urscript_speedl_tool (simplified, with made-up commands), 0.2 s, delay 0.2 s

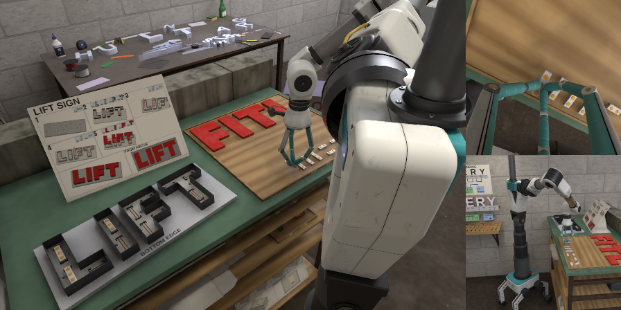R 177 645 805, 0 100 0, 81 0 59, 4, tips 0 -11 198, 4 6 198, -6 5 197. Base. Camera 1549, -2 60 80, 100 3 0

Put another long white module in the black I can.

speedl(in_tool([0.000, -0.003, -0.012, 0.00, 0.00, 0.00]), a=5)
rq_move(255)
set_thumb([0.000, 0.000, 0.000])
set_index([0.000, 0.000, 0.000])
set_middle([0.000, 0.000, 0.000])
set_base([0.000, 0.000, 0.00])
